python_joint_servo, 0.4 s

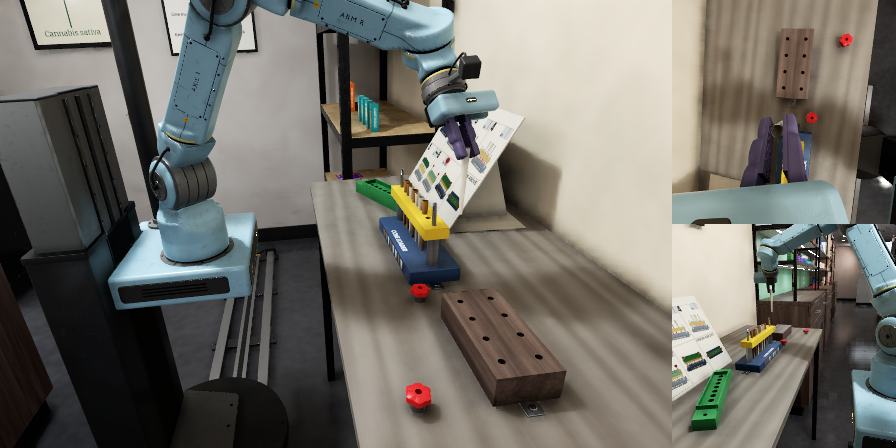R joints 49 28 37 90 -75 69 -114, 557 -311 271, 14 -56 -82, -97 -25 0, 11. Torso joints 509. Base. Camera 295 -897 428, 10 91 -40, 99 -12 -4
arm.servo_j([0.849, 0.485, 0.645, 1.576, -1.313, 1.212, -1.993])
arm.gripper.move(0.011)
torso.move(0.509)
base.move(0.000, 0.000, 0.000)

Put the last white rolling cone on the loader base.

arm.servo_j([0.749, 0.382, 0.684, 1.713, -1.304, 1.281, -1.860])
arm.gripper.move(0.009)
